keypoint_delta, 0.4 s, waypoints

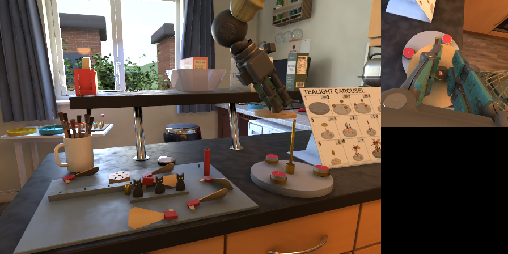R 237 68 650, 61 78 12, 18 1 -98, 20. Base. Camera 311, 0 21 98, 100 0 0

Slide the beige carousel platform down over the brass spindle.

R570513534504500480497500519 B500500500
